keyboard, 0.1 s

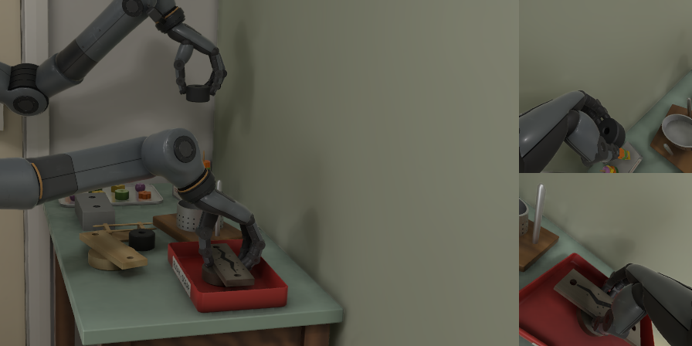R -32 502 1411, 0 100 1, 95 0 30, 43, tips 17 17 123, 26 77 125, 6 77 125, -15 77 121. L -114 266 1796, 0 100 0, -98 0 -17, 42, tips 17 -16 124, 26 -75 125, 6 -73 124, -14 -67 121. Camera 1344, 1 24 97, 100 -5 0

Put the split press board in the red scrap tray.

R> z2 thumb 0 -4 0 index 0 2 0 middle 0 3 0 ring 0 1 0 L> x15
